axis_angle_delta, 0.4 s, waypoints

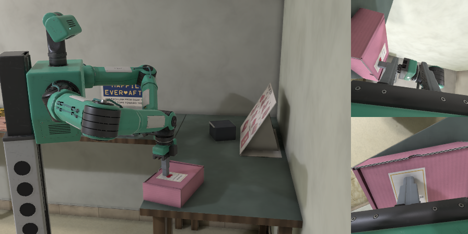R 438 -340 80, 2 2 -100, 59 81 3, 0. L 490 -187 170, 29 -95 -5, 7 -3 100, 44. Base. Camera 212 -1707 714, 18 94 -29, 98 -19 -1

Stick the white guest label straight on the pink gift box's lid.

right position: -1.8 -3.1 3.7; rotation: 0.50 -0.58 0.65 5.6; gripper: 4.1
left position: 0.0 0.0 0.0
base: 0.0 0.0 0.0
